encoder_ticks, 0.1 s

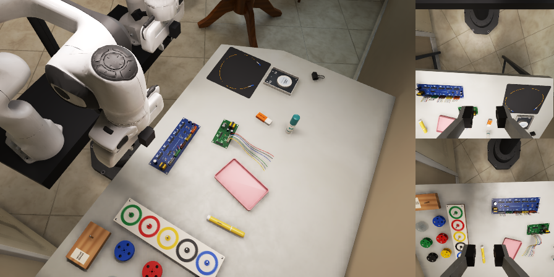R joints 5 -10 -1 123 1 73 9, 538 -322 253, -9 2 -100, 9 100 1, 24. L joints 35 -13 7 131 2 62 41, 408 38 228, 0 0 -100, 0 100 0, 30. Camera 827 -552 859, -19 45 -87, 90 44 4
2105,1931,2039,3447,2061,2875,2150,24,2451,1895,2127,3537,2068,2759,2519,30

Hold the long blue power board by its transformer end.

2110,2036,2045,3384,2079,2854,2181,24,2451,1895,2126,3536,2068,2759,2518,30
